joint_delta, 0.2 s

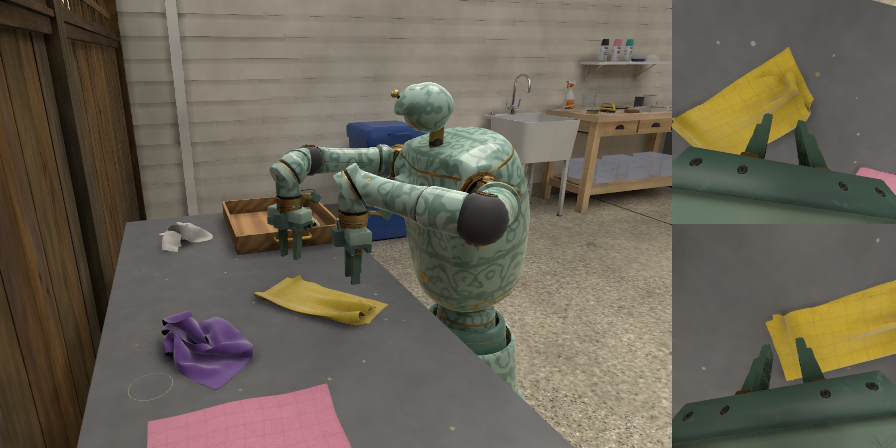R joints 112 6 -86 76 132 -115 72, 566 19 87, 1 2 -100, -59 81 1, 32. L joints 124 52 -97 120 138 -110 101, 471 217 99, 0 0 -100, 4 100 0, 32. Torso joints 164. Base. Camera 820 1122 563, -31 -89 -33, -95 32 0

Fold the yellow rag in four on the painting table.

R498500499503497503501500 L480483521467503482398500 B500500500
